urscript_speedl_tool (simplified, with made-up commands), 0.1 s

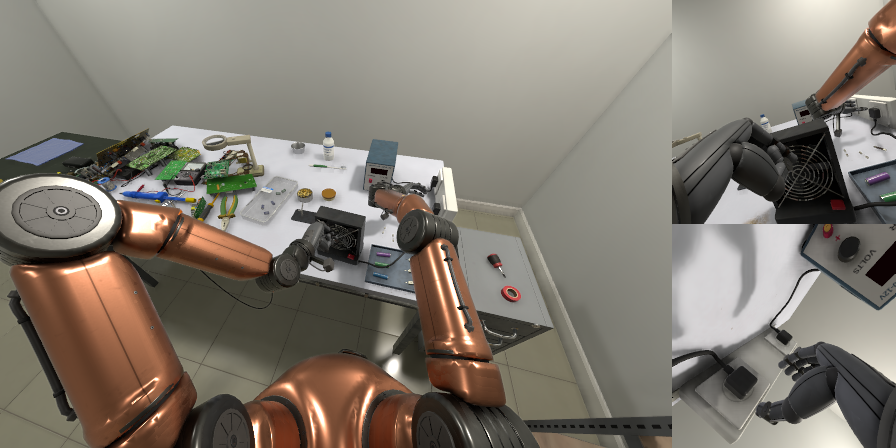R 332 569 639, 93 31 -19, 17 6 98, 51, tips 12 7 105, 18 71 106, 3 71 105, -11 71 102. L -5 495 394, 58 73 36, 5 41 -91, 0, tips 17 -37 67, 15 -40 104, 5 -36 63, -9 -34 56. Camera 1411, 0 74 67, 100 0 0

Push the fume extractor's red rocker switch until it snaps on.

right: speedl(in_tool([-0.113, -0.021, -0.048, 0.00, 0.00, 0.00]), a=5)
right: rq_move(94)
right: set_thumb([0.000, 0.000, 0.000])
right: set_index([0.000, 0.000, 0.000])
right: set_middle([0.000, 0.000, 0.000])
right: set_ring([0.000, 0.000, 0.000])
left: speedl(in_tool([-0.045, 0.072, 0.194, 0.44, 0.03, -0.21]), a=5)
left: rq_move(255)
left: set_thumb([0.000, 0.000, 0.000])
left: set_index([0.000, 0.000, 0.000])
left: set_middle([0.000, 0.000, 0.000])
left: set_ring([0.000, 0.000, 0.000])
